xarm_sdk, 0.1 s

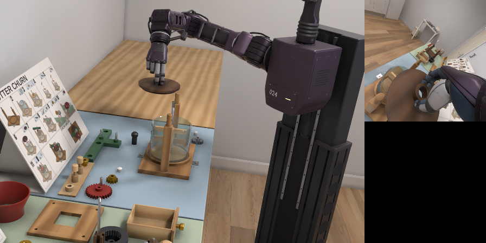R 428 -255 255, 0 -1 -100, 64 77 0, 33, tips 13 15 105, 21 61 105, 5 61 105, -8 35 48, -18 35 43. Base. Camera 1297 896 710, -60 -70 -38, -78 61 10
arm.set_servo_cartesian([428.4, -254.6, 254.8, -179.7, 0.2, 140.4])
arm.set_gripper_position(346)
arm.move_thumb(12.7, 15.4, 104.5)
arm.move_index(20.5, 60.9, 105.0)
arm.move_middle(5.4, 60.7, 105.3)
arm.move_ring(-8.1, 35.1, 47.6)
arm.move_little(-18.3, 34.8, 43.3)
base.move(0.0, 0.0, 0.0)

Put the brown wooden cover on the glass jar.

arm.set_servo_cartesian([428.5, -202.1, 255.4, -180.1, -0.3, 136.9])
arm.set_gripper_position(191)
arm.move_thumb(14.4, 33.4, 100.5)
arm.move_index(19.2, 51.6, 103.0)
arm.move_middle(5.2, 52.2, 102.1)
arm.move_ring(-8.2, 35.3, 47.4)
arm.move_little(-17.8, 34.1, 43.9)
base.move(0.0, -0.1, 0.0)
